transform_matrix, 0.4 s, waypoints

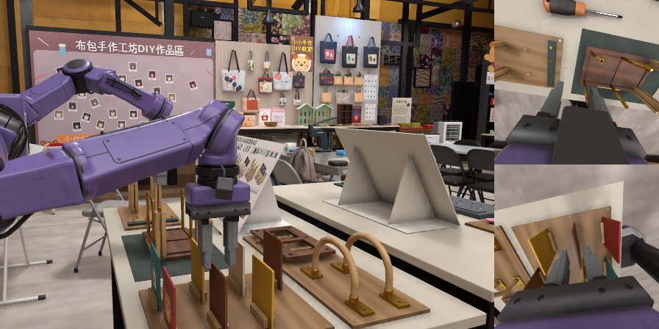R 397 -493 122, 0 0 -100, -99 11 0, 30. L 466 93 153, 1 -1 -100, -11 -99 1, 50. Base. Camera 143 -1082 363, 46 88 -14, 89 -46 0
right matrix: -0.110 -0.994 0.000 0.397 -0.994 0.110 -0.003 -0.493 0.003 -0.001 -1.000 0.122; gripper: 0.030
left matrix: 0.994 -0.110 0.006 0.466 -0.110 -0.994 -0.006 0.093 0.007 0.006 -1.000 0.153; gripper: 0.050
base: 0.000 0.000 0.000

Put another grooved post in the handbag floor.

right matrix: -0.111 -0.994 0.000 0.397 -0.994 0.111 -0.004 -0.493 0.004 -0.001 -1.000 0.122
left matrix: 0.994 -0.109 0.004 0.515 -0.109 -0.994 0.002 0.270 0.004 -0.002 -1.000 0.146
